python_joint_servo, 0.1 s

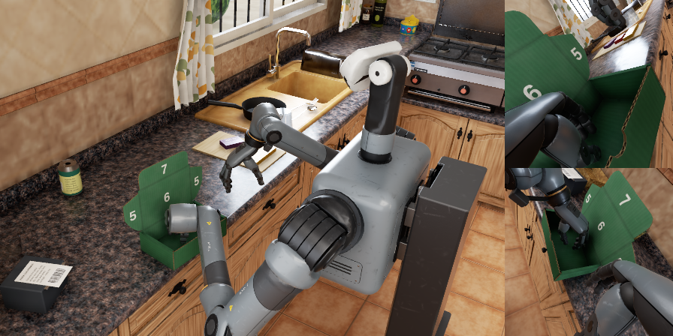R joints 16 41 -15 130 45 -100 13, 480 -207 1045, -19 -15 -97, 84 49 -24, 82, tips 17 -3 124, 28 97 125, 6 94 125, -17 95 121. L joints 22 18 -40 99 24 -52 7, 581 -26 925, 16 -16 -97, -71 66 -22, 18, tips 17 -30 124, 25 -64 125, 6 -65 124, -14 -65 121. Torso joints 747. Base. Camera -200 928 1866, 43 -75 -50, -85 -52 4
right.servo_j([0.275, 0.710, -0.257, 2.270, 0.794, -1.750, 0.224])
right.gripper.move(0.082)
right.move_thumb(0.017, -0.003, 0.124)
right.move_index(0.028, 0.097, 0.125)
right.move_middle(0.006, 0.094, 0.125)
right.move_ring(-0.017, 0.095, 0.121)
left.servo_j([0.377, 0.323, -0.692, 1.735, 0.418, -0.916, 0.114])
left.gripper.move(0.018)
left.move_thumb(0.017, -0.030, 0.124)
left.move_index(0.025, -0.064, 0.125)
left.move_middle(0.006, -0.065, 0.124)
left.move_ring(-0.014, -0.065, 0.121)
torso.move(0.747)
base.move(0.000, 0.000, 0.000)

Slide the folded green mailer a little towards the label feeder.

right.servo_j([0.191, 0.712, -0.225, 2.334, 0.705, -1.750, 0.347])
right.gripper.move(0.096)
right.move_thumb(0.017, -0.013, 0.122)
right.move_index(0.029, 0.103, 0.124)
right.move_middle(0.006, 0.106, 0.125)
right.move_ring(-0.018, 0.106, 0.121)
left.servo_j([0.290, 0.230, -0.686, 1.721, 0.149, -0.860, 0.264])
left.gripper.move(0.014)
left.move_thumb(0.017, -0.029, 0.123)
left.move_index(0.025, -0.063, 0.125)
left.move_middle(0.006, -0.065, 0.125)
left.move_ring(-0.014, -0.063, 0.121)
